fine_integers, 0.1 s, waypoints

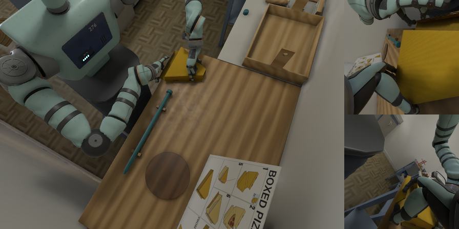R 280 149 829, 14 21 -97, -26 95 17, 69, tips 15 15 90, 14 64 90, 4 129 85. L 419 244 846, 40 6 -92, -17 99 -1, 56, tips 12 8 102, 12 -83 105, 6 -36 62. Base. Camera 661 -183 1548, -27 25 -93, 80 59 -8
28038,14947,82858,-3682,29389,2923,6857,1451,1535,8995,1441,6435,9035,355,12868,8524,41946,24447,84610,-2342,27201,417,5580,1223,844,10181,1235,-8347,10506,564,-3644,6176,0,0,0

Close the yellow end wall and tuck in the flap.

28522,14772,82324,-2358,29414,3139,6754,1383,1506,9055,1327,6369,9115,356,12880,8510,41920,24473,84001,-2204,27187,428,4131,1720,478,10248,1462,-7412,10733,562,-3722,6121,17,27,-4
